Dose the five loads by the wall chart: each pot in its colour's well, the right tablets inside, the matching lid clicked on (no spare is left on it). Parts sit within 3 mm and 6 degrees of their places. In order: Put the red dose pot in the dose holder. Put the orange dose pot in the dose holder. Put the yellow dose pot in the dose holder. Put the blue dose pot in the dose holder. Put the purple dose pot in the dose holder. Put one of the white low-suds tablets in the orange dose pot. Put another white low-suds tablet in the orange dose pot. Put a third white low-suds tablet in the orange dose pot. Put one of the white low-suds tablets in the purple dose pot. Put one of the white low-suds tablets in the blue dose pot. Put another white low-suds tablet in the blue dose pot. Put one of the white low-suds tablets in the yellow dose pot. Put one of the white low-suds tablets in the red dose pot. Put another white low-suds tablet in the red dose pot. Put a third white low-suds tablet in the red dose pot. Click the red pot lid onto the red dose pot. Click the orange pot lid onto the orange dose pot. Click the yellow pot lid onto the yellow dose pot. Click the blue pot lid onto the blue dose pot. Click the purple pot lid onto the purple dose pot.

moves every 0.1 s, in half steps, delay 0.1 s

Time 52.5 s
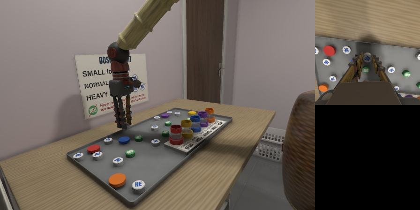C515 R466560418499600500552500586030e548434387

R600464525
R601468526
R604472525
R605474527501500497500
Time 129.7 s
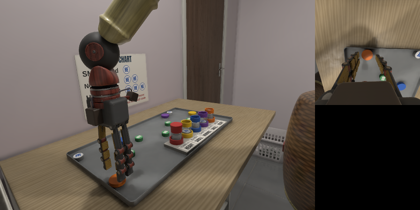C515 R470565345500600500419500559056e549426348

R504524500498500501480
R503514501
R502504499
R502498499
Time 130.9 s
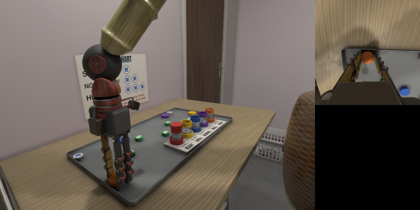C515 R470569345499600500419499559042e548428349

R542428541499506498500
R556432559500508500500
R566444572502510499500
R572458576501510497500
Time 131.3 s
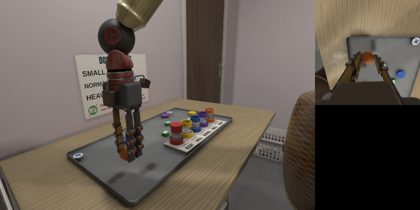C515 R479555355499600500422499562042e556416353

R573466578501510497500
R574472581501510497500
R575474583501510497500
R577480582501512497500
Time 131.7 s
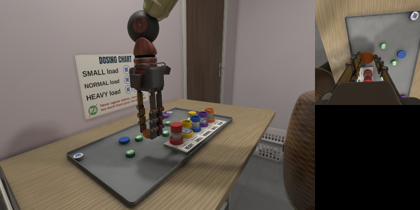C515 R494549371499600500427500568042e567407361

R577482582502512499500
R577486582502510499500
R577486582502510499500
R577490582501510497500
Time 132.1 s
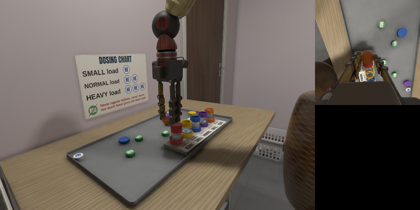C515 R509546388499600500432500573042e578400368

R578492584501512497500
R578494584502512499500
R578494584502510499500
R577496582502510499500
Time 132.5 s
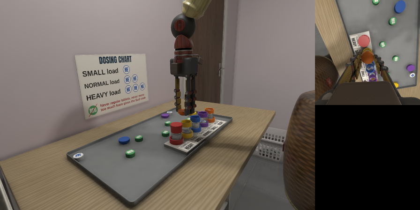C515 R525545405499600500438500579042e587397375

R577500582502512499500
R578502584502512499500
R576502585502510499500
R575506583501510497500
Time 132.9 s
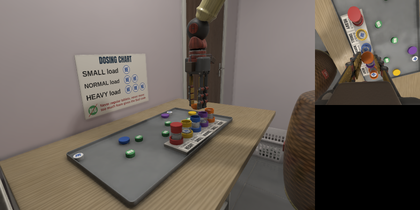C515 R540545422499600500445500583042e594395382

R576510581501510497500
R568512571502510499500
R555514557502508499500
R535514537
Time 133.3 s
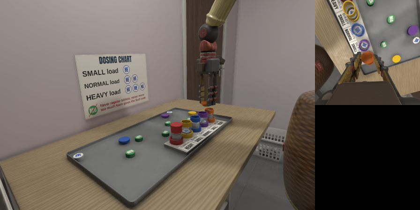C515 R554548438499600500451500587042e600396390

R520512522502502499500
R508506509
R505502502
hold
